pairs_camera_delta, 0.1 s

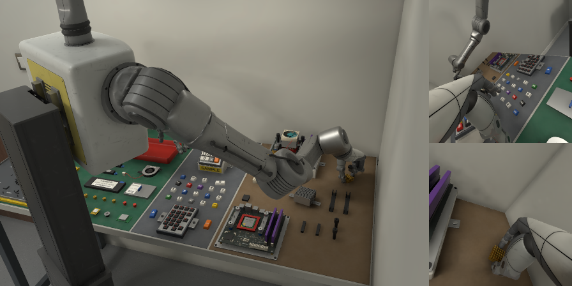R 476 118 1435, 10 85 52, 82 -37 44, 19, tips 15 26 134, 16 77 136, 6 46 80, -11 44 71. L -161 7 1484, 8 86 51, -76 -28 59, 104, tips 9 10 133, 25 -112 135, 7 -113 135, -11 -113 131. Base. Camera 880, -7 -86 -51

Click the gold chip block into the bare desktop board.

R: position x=+0 y=+0 z=+0 grip=-6 thumb thumb_x=+1 thumb_y=+4 thumb_z=+0 index index_x=+0 index_y=-6 index_z=+0 middle middle_x=+0 middle_y=+0 middle_z=+0 ring ring_x=-1 ring_y=+0 ring_z=+0 | L: rotation rx=+0.0 ry=+0.0 rz=+0.1 | base forward=+0 left=+0 turn_left=+0.0
